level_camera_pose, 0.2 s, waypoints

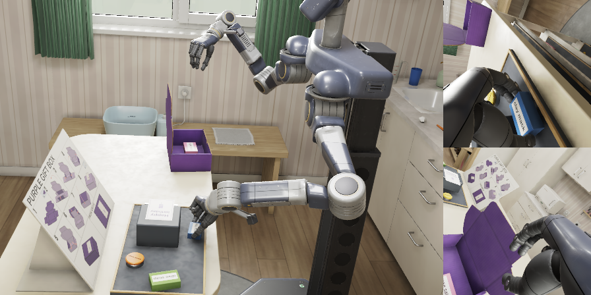R -45 570 1936, -20 94 -29, -56 -35 -75, 34, tips 15 22 124, 23 71 125, 6 72 125, -10 40 65, -21 39 59. L -12 875 1280, -49 87 3, -6 0 -100, 55, tips 15 -12 124, 24 -81 125, 7 -82 125, -9 -40 59, -21 -40 54. Base. Camera 1747, 3 43 90, 100 -7 0
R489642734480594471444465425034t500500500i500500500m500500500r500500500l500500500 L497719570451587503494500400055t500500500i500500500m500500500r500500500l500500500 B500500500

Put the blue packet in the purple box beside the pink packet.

R489642734480594472445466424034i500499500r500500499l500500499 L497715570450586504493500400040t501481498i499510499m500508498r500499498l500499499
